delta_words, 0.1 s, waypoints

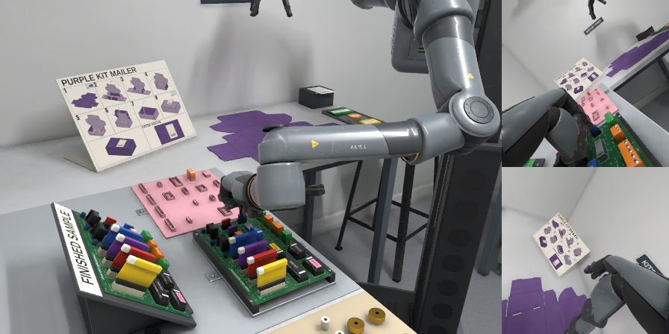R 66 103 1463, 0 100 0, -96 0 28, 96, tips 17 -13 122, 29 106 123, 6 107 125, -18 107 121. L -21 437 761, -19 91 36, 45 40 -80, 0, tips 23 -44 81, 23 -47 123, 6 -44 75, -13 -40 67. Base. Camera 1342, 0 41 91, 100 0 0

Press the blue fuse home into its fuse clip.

R left 3 near 2 tipaway 0 L right 2 down 12 tipright 1t500500500i500498501m500500500r500500500
